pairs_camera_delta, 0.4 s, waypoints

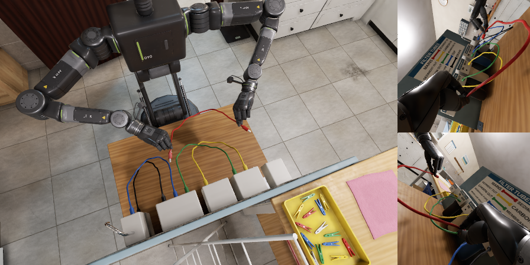R -126 61 879, 43 64 64, 83 1 -56, 0, tips 15 38 125, 16 53 126, 6 45 62, -10 43 56, -22 42 51. L 186 -44 934, 10 89 45, 56 -42 71, 0, tips 14 -38 125, 16 -55 126, 7 -45 63, -10 -43 56, -22 -42 51. Base. Camera 1048, 2 -38 -93

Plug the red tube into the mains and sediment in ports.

R: position x=+104 y=+24 z=-3 rotation rx=-4.4 ry=+7.3 rz=-17.2 thumb thumb_x=+6 thumb_y=+41 thumb_z=-23 index index_x=+9 index_y=-42 index_z=-27 middle middle_x=+0 middle_y=-1 middle_z=+1 ring ring_x=+0 ring_y=+0 ring_z=+0 little little_x=+0 little_y=+0 little_z=+0 | L: position x=+48 y=+42 z=-17 rotation rx=+4.5 ry=+12.8 rz=+18.4 thumb thumb_x=+6 thumb_y=-42 thumb_z=-24 index index_x=+9 index_y=+42 index_z=-27 middle middle_x=+0 middle_y=+0 middle_z=+0 ring ring_x=+0 ring_y=+0 ring_z=+0 little little_x=+0 little_y=+0 little_z=+0 | base forward=+0 left=+0 turn_left=+0.1
